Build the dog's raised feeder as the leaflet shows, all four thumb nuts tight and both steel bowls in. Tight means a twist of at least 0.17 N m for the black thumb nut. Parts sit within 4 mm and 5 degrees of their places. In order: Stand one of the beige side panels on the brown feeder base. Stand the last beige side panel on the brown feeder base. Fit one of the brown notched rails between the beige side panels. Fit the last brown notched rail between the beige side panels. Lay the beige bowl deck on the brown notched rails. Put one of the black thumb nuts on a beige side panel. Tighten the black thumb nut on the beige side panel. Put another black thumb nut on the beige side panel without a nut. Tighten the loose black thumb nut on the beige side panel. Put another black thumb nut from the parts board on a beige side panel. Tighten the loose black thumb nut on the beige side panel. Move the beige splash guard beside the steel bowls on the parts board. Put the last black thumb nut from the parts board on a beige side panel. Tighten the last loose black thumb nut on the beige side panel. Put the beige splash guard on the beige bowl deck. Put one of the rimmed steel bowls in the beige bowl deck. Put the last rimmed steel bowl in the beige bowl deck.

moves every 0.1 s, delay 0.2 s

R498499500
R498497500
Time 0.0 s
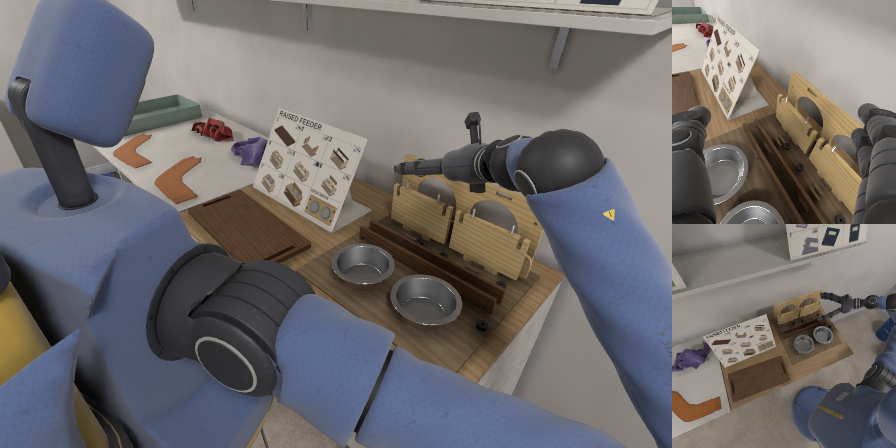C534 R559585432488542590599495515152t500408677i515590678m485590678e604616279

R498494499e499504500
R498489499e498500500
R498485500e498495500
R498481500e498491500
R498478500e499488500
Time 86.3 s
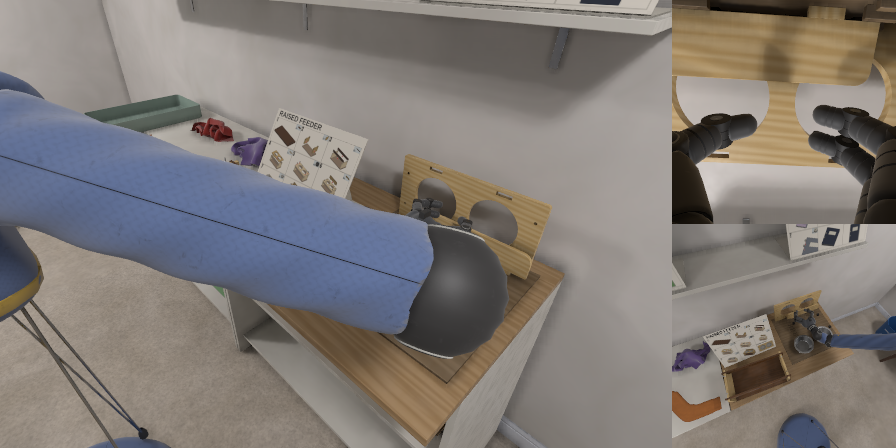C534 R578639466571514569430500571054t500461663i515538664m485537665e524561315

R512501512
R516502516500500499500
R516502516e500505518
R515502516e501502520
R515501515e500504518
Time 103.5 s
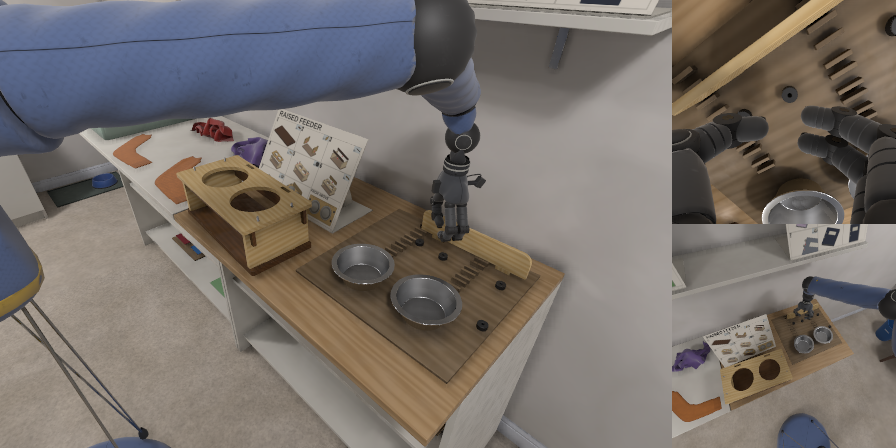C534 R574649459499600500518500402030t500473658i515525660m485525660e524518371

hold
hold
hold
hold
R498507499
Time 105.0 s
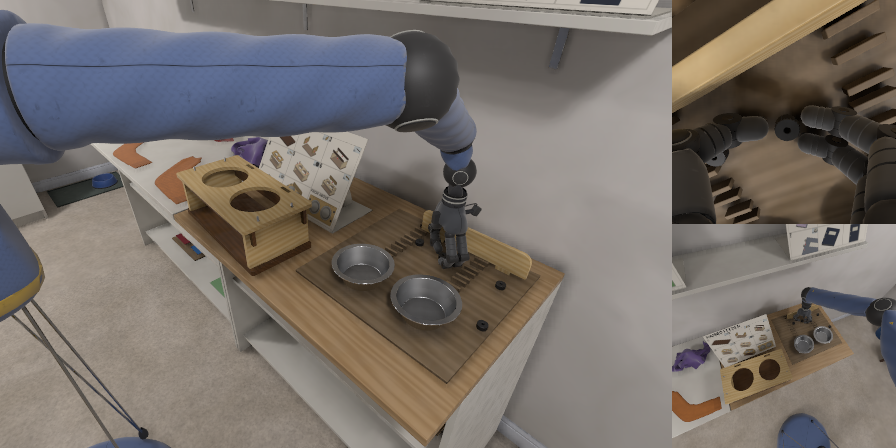C534 R576668458500600500522500403030t500473658i515525660m485525660e523530375

R499498499t500505500m500495500
Rt500503500i500495500m500495500
Rt500502500i500495500m500495500
Rt500502500i500495500m500495500
Rt500503500i500495500m500495500
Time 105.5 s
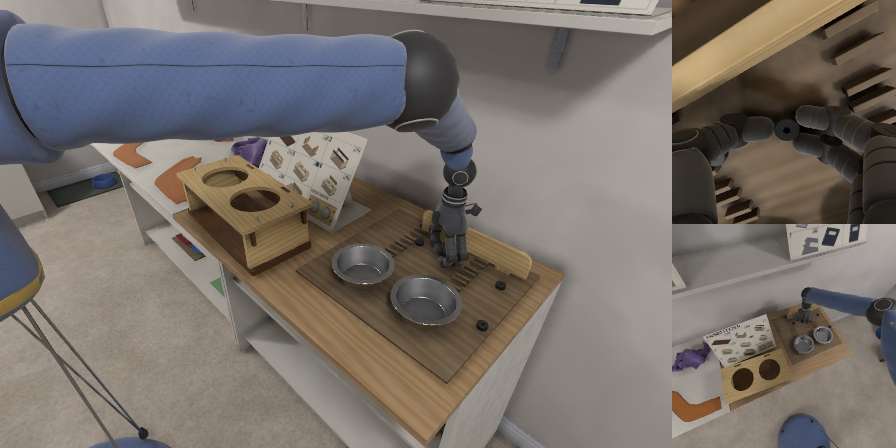C534 R576668458500600500522500403018t500479659i515520660m485519660e523530375

Rt500498500i500495500m500500499
Rt500501499i500499500m500498499
Rt500505497i500497498m500496498
Rt500509495i500496497m500494497
Rt500506497i500497498m500495498
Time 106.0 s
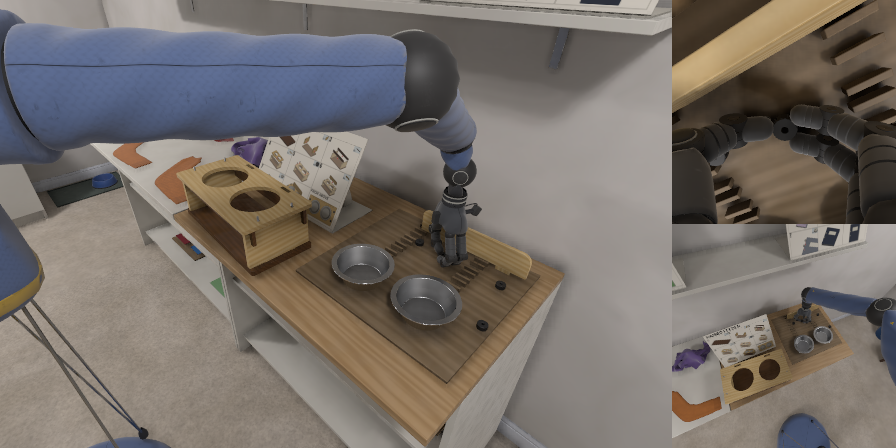C534 R576668458500600500522500403015t500478659i515515660m485517660e523529375

Rt500506498i500496498m500494498
hold
Ri500495498
Rm500494497
hold
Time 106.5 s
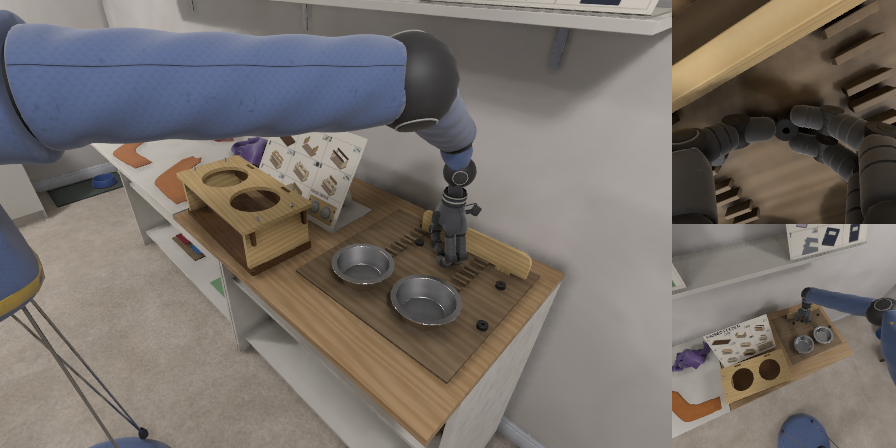C534 R576668458500600500522500403012t500481658i515515660m485516660e523529375

Rt500506497
hold
Rt500507497m500493497
R498497500
Ri500495497
Ri500494497
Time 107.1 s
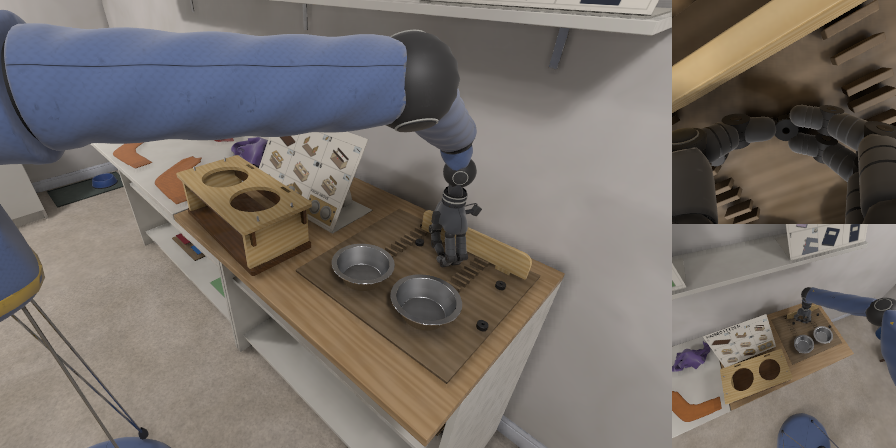C534 R576668458500600500522500403012t500481658i515515660m485516660e523529375

hold
hold
R497484500t500508496
R493470501500498499500m500492496
R480461508500493499500
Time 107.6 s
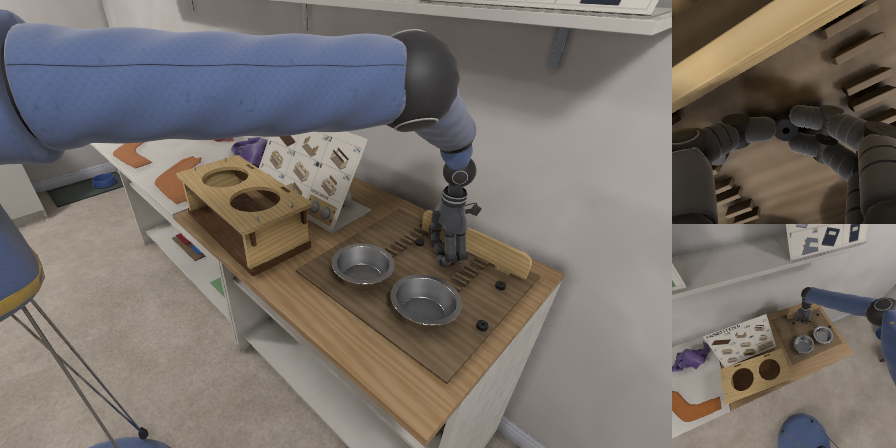C534 R575668458500600500522500403012t500481658i515515659m485516660e523529375

R463464516500488500500i500494497
R450471524500484501500
R444480526499482501500
R441484528499481500500e493487520
R441484528500482500500e492487522
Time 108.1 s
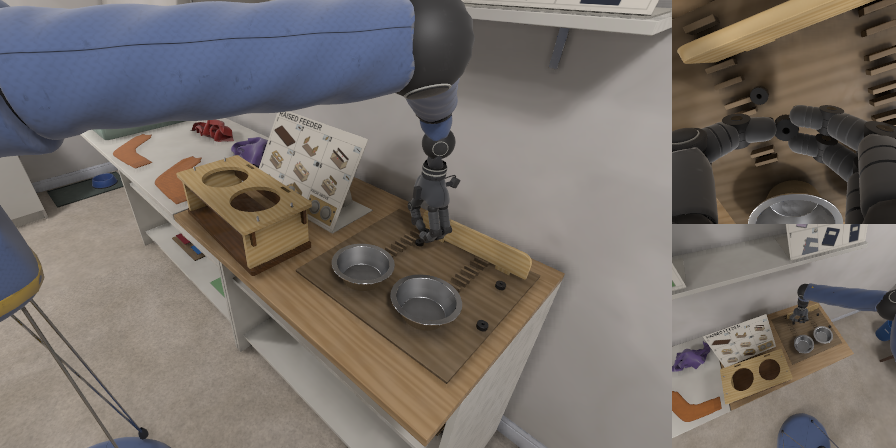C534 R559651466501600501540500409012t500481658i515515659m485516660e524518371

R440483528500482501500e491487523
R442483527500483501500
R441483527500484501500
R442483527500484501500
R441483527499484501500
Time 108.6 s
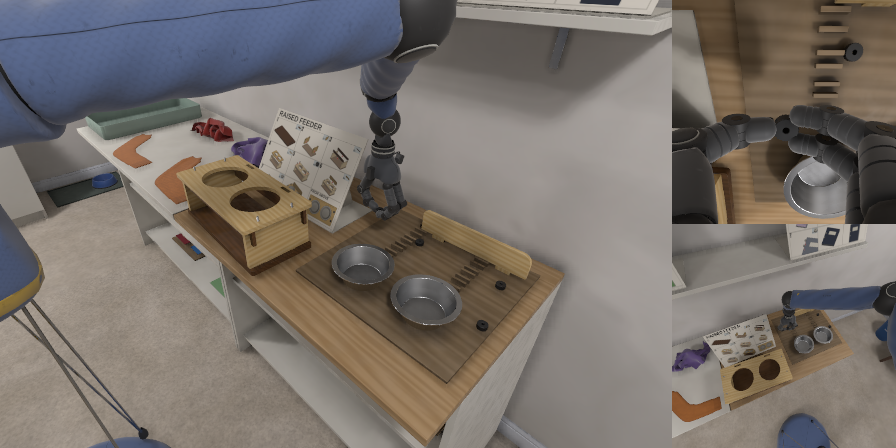C534 R529644480501600500567500426012t500481658i515515659m485516660e520509380

R441483527499484500500
R441483527500485500500e482489534
R442484527500485501500e481489533
R442484527500485501500e479491535
R441485527500484501500
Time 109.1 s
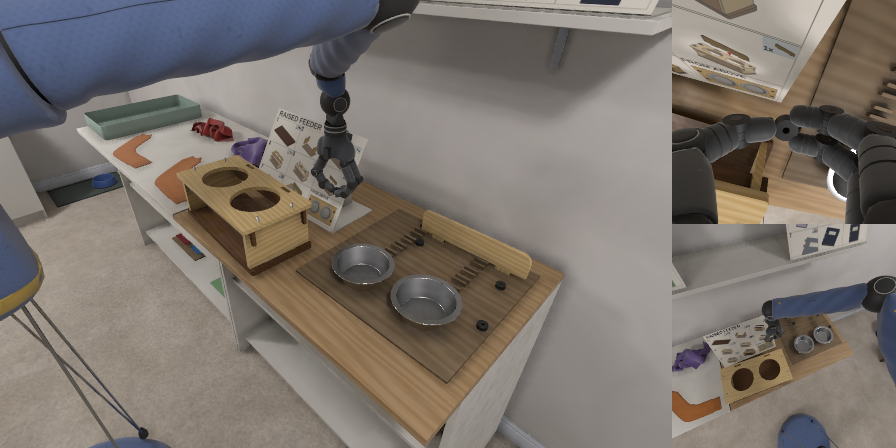C534 R499636495501600500586499448012t500481658i515515659m485516660e513503395

R442485528500484500500
R441486528500485500500
R440486527500485500500
R441486527500484501500
R441487527500483501500e466492537
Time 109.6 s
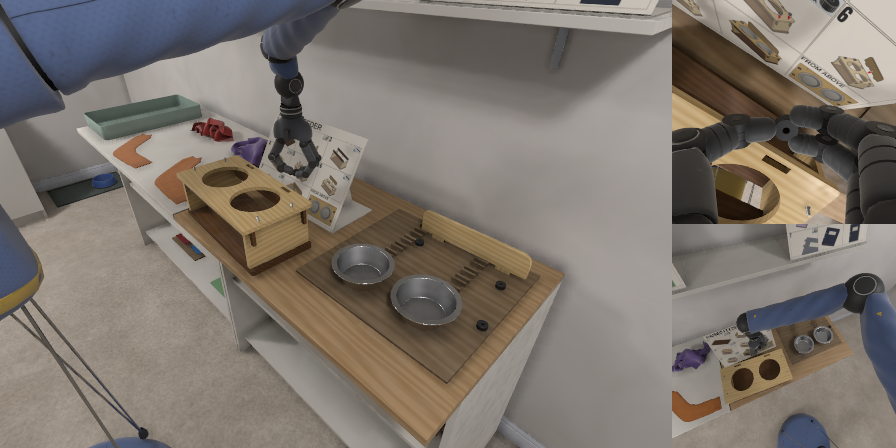C534 R468629510501600500597499475012t500481658i515515659m485516660e501497413

R441489527500483500500
R440491528500483500500
R440492528500483501500
R441494528501481501500
R443496526501481500500
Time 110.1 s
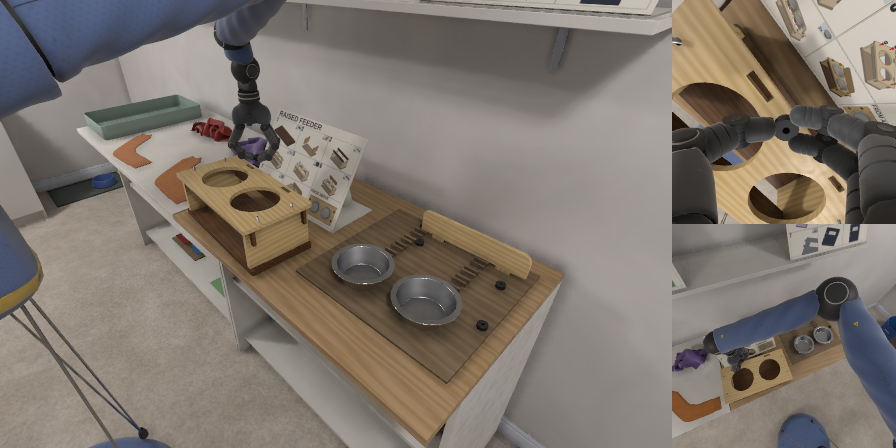C534 R437623524500600499600500506012t500481658i515515659m485516660e482492433

R450500522500483500500
R460505518500487500500
R476513510501492500500
R490517504501496500500
R498512500
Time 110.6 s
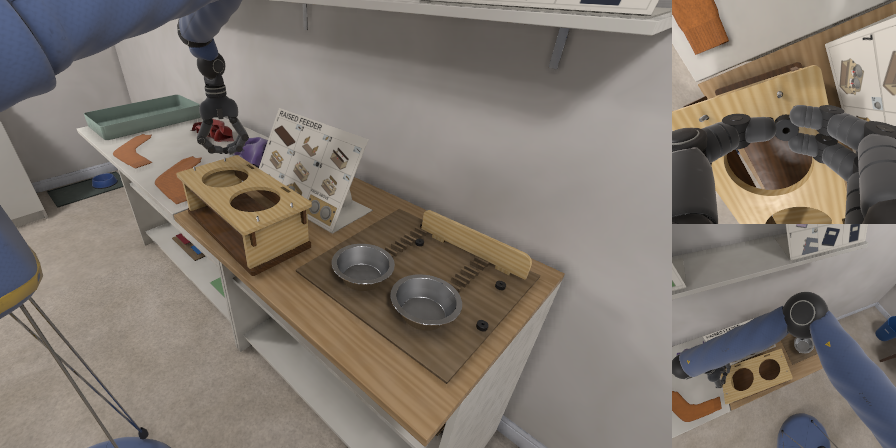C534 R412624536500600499594500535012t500481658i515515659m485516660e462492448

hold
hold
R498498500
hold
hold
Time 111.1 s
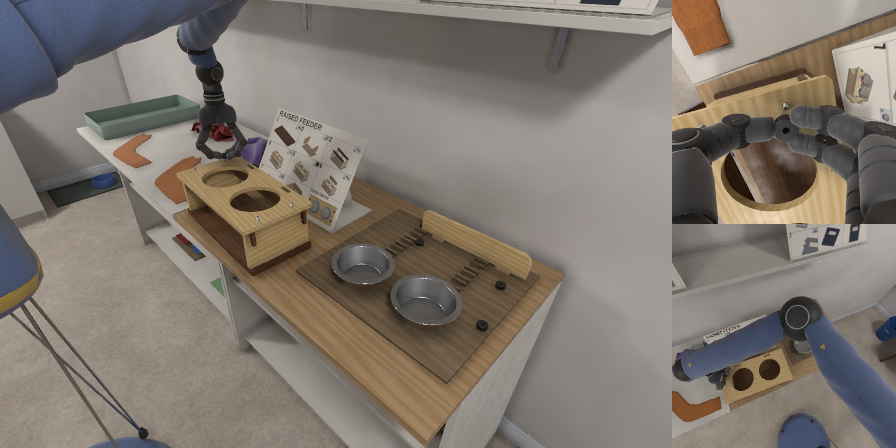C534 R411629537500600500593500537012t500481658i515515659m485516660e460495450

hold
hold
R499499499
R500500499
hold
R499499500
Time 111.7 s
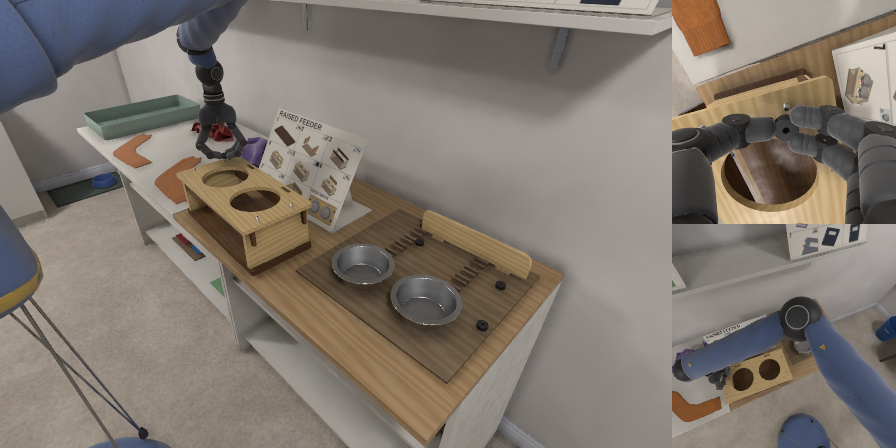C534 R411629537500600500593500536012t500481658i515515659m485516660e460495450

hold
hold
R495498504
R493497508
R493499508
R496500505
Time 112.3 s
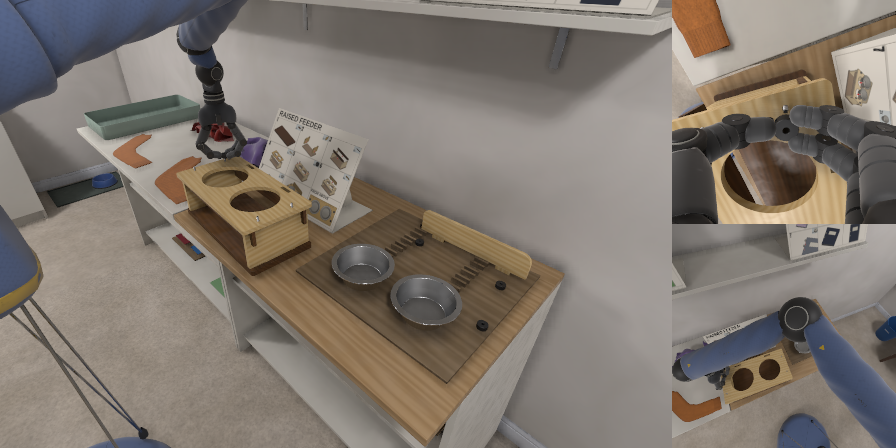C534 R410629538500600500593500536012t500481658i515515659m485516660e460495451

R498501503
R499501501
R498502499
R498503499
R498504499
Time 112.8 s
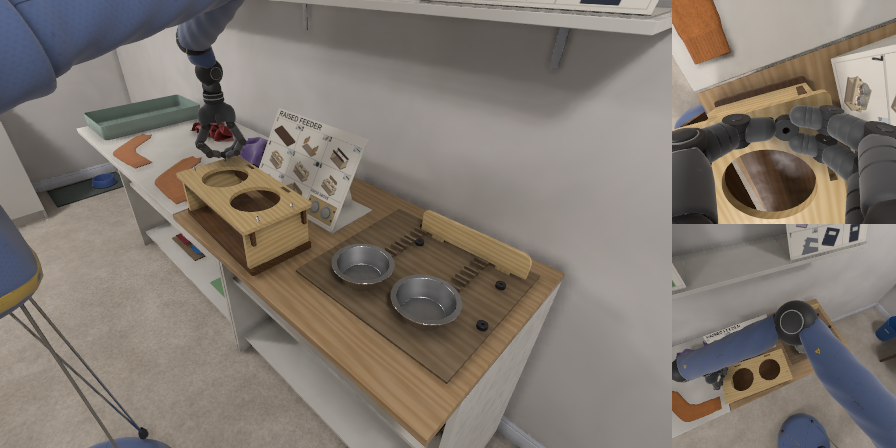C534 R409629540500600500593500536012t500481658i515515659m485516660e457496452

R498504499
R499503500
R499501500
R498500499
hold
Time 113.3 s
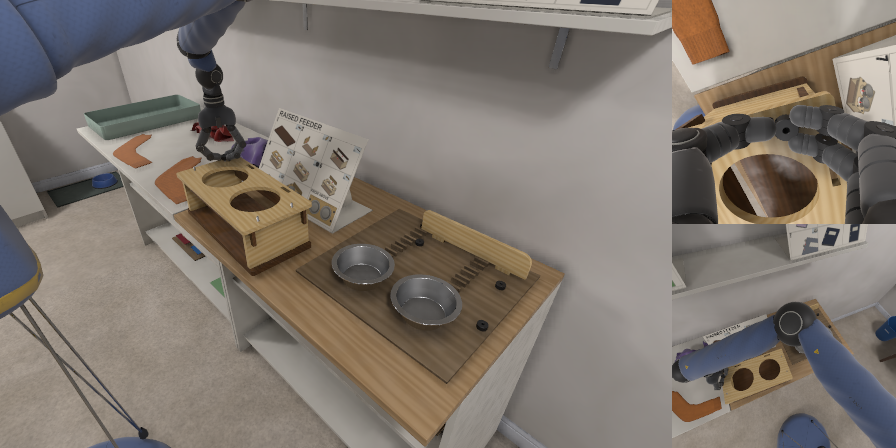C534 R409632540500600500593500536011t500481658i515515659m485515660e457498453

hold
R498500500500522500500
R498500500500544500500
R499500501500553500500
R499501501500553499500
R499500501500553499500
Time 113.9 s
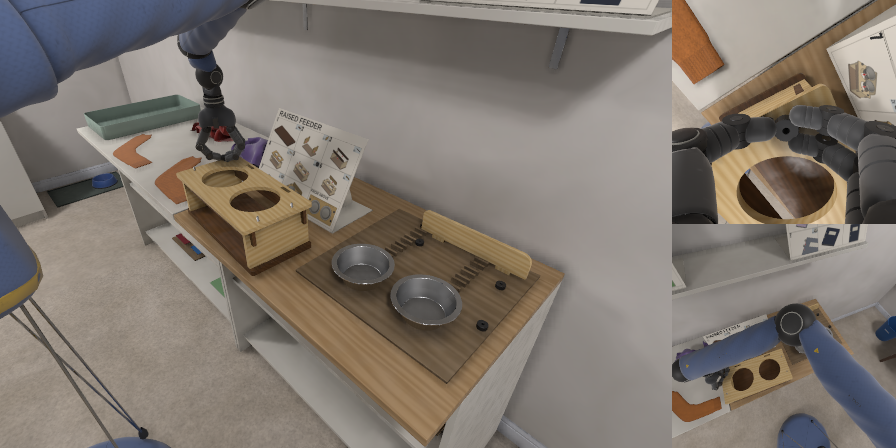C534 R409632540500600500600500507011t500481658i515514659m485515660e459502452

R499500501500553500500
R499500501501553500500
R499500501500552499500
R500500501500552499500e501520501
R500500501500552500500
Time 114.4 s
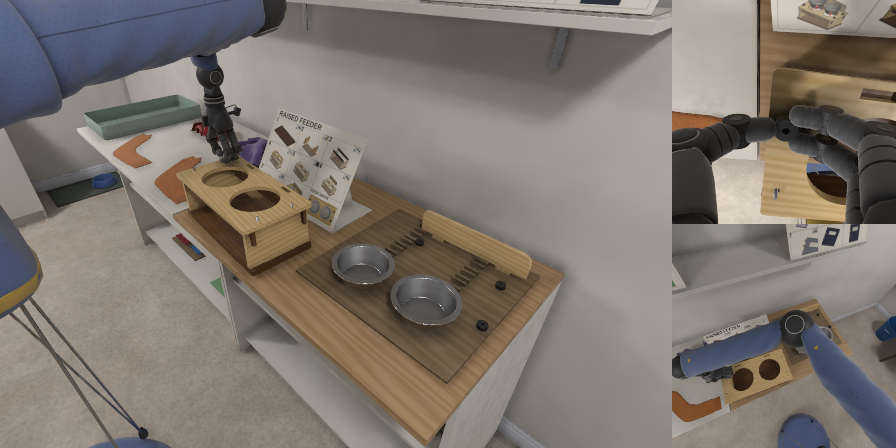C534 R409632541500600500562500422011t500481658i515514659m485515660e463513451

R500500500501552500500
R500500500500552500500
R501500500500552500500
R500500500500552499500e498515502
R500500500500551499500
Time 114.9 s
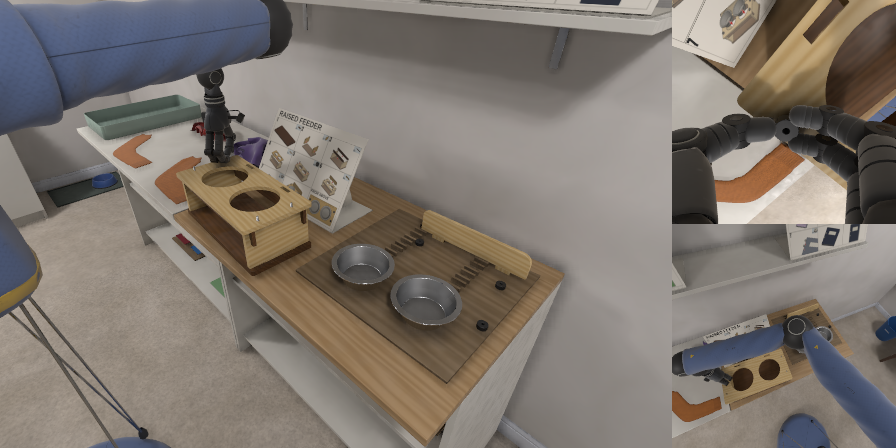C534 R410632541500600500473500404011t500481658i515514659m485516660e465523451

R500500500500550500500
R500500499500549500500e500511499
R500500499500548500500e500505499
R500500499500548499500e497502502
R500500498500548499500e498503501
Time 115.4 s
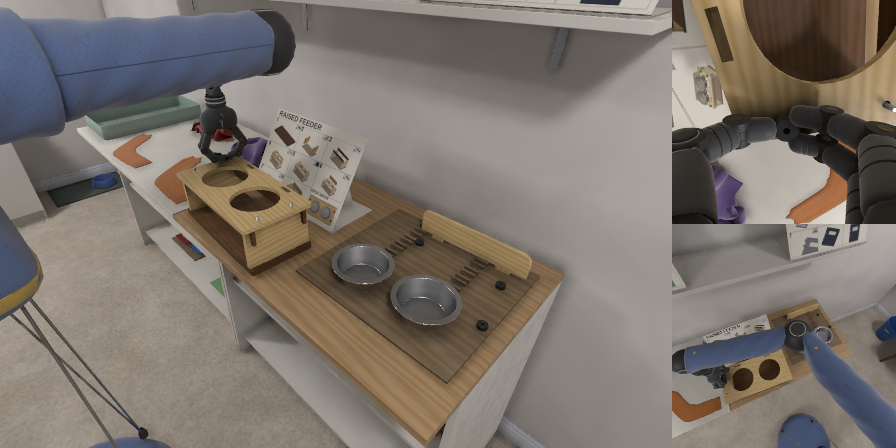C534 R410632541500600500407500464011t500481658i515514659m485516660e466530450

R499500499500548500500e498501502
R499500499500548500500e499501500
R499500499500547500500e499502500
R499500499500547500500e499501500
R498500499500548500500e499501500
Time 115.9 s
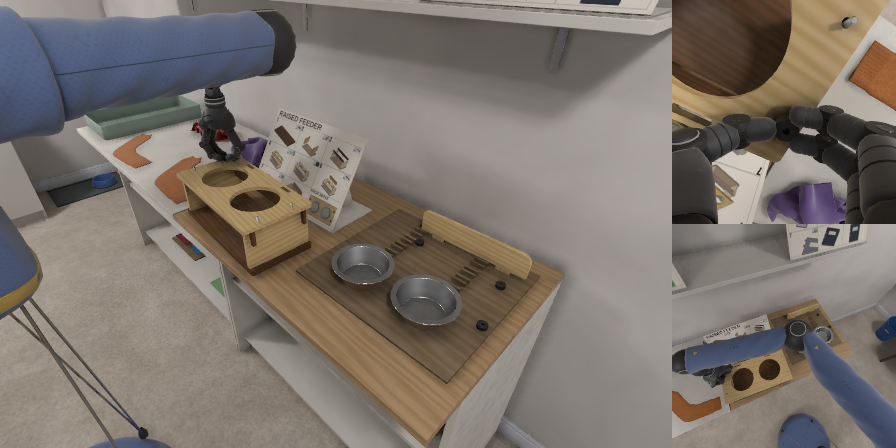C534 R410632540500600500413500549011t500481658i515514659m485516660e466530450

R498500499500548500500e499502500
R498500499500548500500e498502501
R498500499500548500500e498502501
R497500499500548500500e497503502
R497500499500549500500e497504502
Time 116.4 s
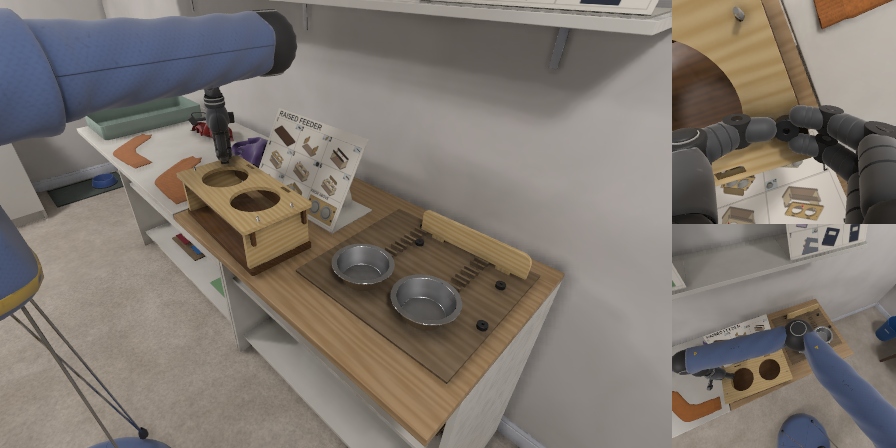C534 R410632540500600500481500598011t500481658i515514659m485516660e466530450

R497500499500547500500t500505498i500496498m500493497e497500502
R497500499500534500500t500502499i500498499m500497499e497495503
R497500499500520500500t500499500i500501500m500501500e498489504
R497500499500509500500t500498500i500502500m500502500
Rt500496500i500503500m500503500
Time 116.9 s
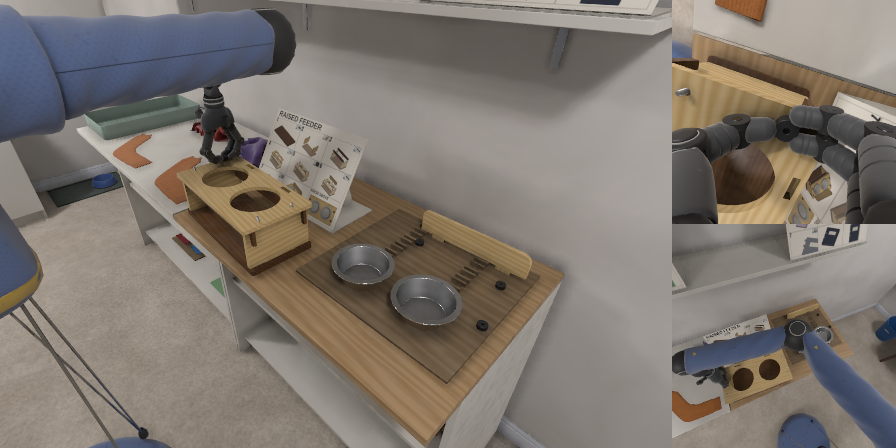C534 R409632540500600500558500581012t500481658i515515659m485516660e466529450

R498500499t500495500i500504500m500503500
Ri500508501m500506500
R499499500500498500500i500508501m500506500
R499498500500484500500t500499501i500506501m500504500
R499498499500465500500i500501501m500501501
